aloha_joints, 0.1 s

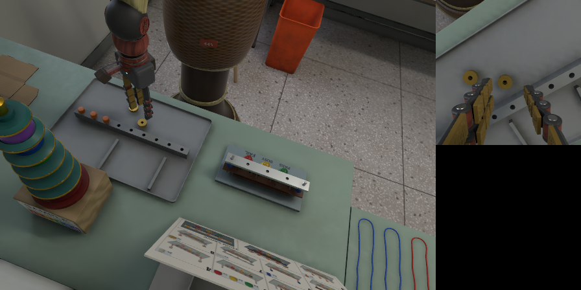R joints 19 22 43 92 1 24 -156, 512 -164 95, -1 1 -100, 70 72 0, 44. Torso joints 340. Base. Camera 1016 -1 743, -53 8 -84, -6 99 13
[0.332, 0.380, 0.749, 1.601, 0.020, 0.416, -2.720, 0.33, 0.340, 0.000, 0.000, 0.000]

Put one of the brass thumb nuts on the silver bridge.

[0.339, 0.418, 0.762, 1.580, 0.001, 0.387, -2.737, 0.33, 0.340, 0.000, 0.000, 0.000]
